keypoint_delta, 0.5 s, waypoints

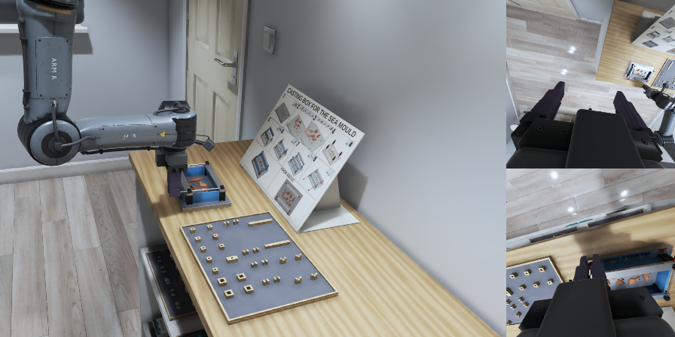R -163 604 1068, -1 100 -1, -34 0 94, 10. L -208 110 1576, 0 100 0, 40 0 -92, 94. Base. Camera 665, 3 44 90, 100 -8 0

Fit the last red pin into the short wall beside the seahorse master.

R515500506497500509504500490 L500500500
